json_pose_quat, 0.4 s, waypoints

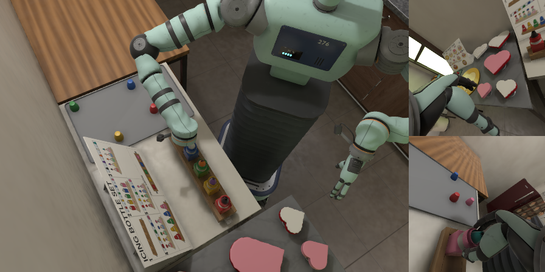R 305 -313 112, 0 1 -100, -95 -31 0, 46, tips 12 10 104, 18 69 105, 3 68 105. L 374 210 245, 0 0 -100, -100 0 0, 81, tips 13 10 103, 18 -89 104, 3 -90 105. Base. Camera 800 -135 1137, -44 -8 -90, -31 95 7
{"right": {"position": [0.305, -0.313, 0.112], "rotation": [0.003, -0.810, 0.587, 0.001], "gripper": 0.046, "thumb": [0.012, 0.010, 0.104], "index": [0.018, 0.069, 0.105], "middle": [0.003, 0.068, 0.105]}, "left": {"position": [0.374, 0.210, 0.245], "rotation": [0.001, 0.708, -0.707, -0.001], "gripper": 0.081, "thumb": [0.013, 0.010, 0.103], "index": [0.018, -0.089, 0.104], "middle": [0.003, -0.090, 0.105]}, "base": [0.000, 0.000, 0.000]}

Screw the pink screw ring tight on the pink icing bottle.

{"right": {"position": [0.307, -0.311, 0.113], "rotation": [0.001, -0.981, 0.194, 0.000], "gripper": 0.045, "index": [0.018, 0.068, 0.105]}}
